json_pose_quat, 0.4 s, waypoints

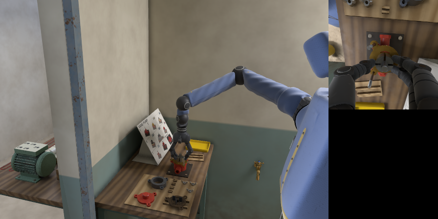R 736 -387 95, 1 -1 -100, 100 10 0, 40, tips 0 -32 176, 15 31 178, -15 31 178. Base. Camera 295 1045 882, 35 -89 -30, -93 -37 1
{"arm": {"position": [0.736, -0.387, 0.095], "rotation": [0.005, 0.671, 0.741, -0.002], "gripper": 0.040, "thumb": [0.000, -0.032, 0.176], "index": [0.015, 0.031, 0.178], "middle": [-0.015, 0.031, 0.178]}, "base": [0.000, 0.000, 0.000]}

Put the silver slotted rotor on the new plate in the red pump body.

{"arm": {"gripper": 0.055, "thumb": [0.000, -0.041, 0.177], "index": [0.015, 0.040, 0.178], "middle": [-0.015, 0.040, 0.178]}}
